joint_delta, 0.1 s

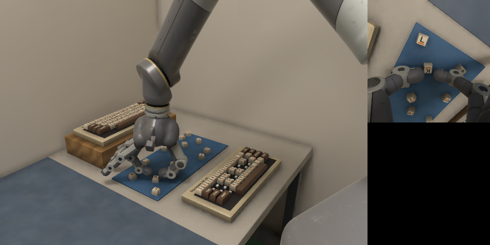R joints 0 44 7 101 -14 37 -49, 623 63 23, 4 5 -100, 67 74 6, 15, tips 0 -20 157, 30 124 157, 0 18 160, -30 125 157. Torso joints 812. Camera -16 405 497, 76 -51 -41, -56 -83 0

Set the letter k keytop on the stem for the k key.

R501506499499501494502500t500500500i500500500m500500500r500500500
